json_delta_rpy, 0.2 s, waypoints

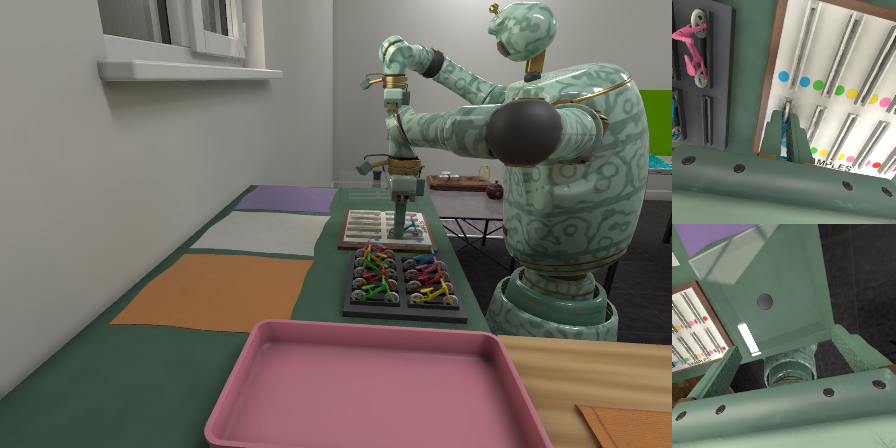R 494 -75 198, 0 0 -100, 0 -100 0, 110. L 452 287 40, 1 7 -100, 9 -99 -7, 8. Base. Camera 441 1092 346, 17 -92 -35, -98 -18 1

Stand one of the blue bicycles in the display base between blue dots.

{"right": {"position": {"x": -0.1, "y": 0.0, "z": 0.0}, "rotation": {"roll": 0.0, "pitch": -0.1, "yaw": 0.0}}, "left": {"position": {"x": -0.4, "y": 0.3, "z": 0.4}, "grip": 0.17}, "base": {"forward": 0.1, "left": -0.1, "turn_left": 0.0}}
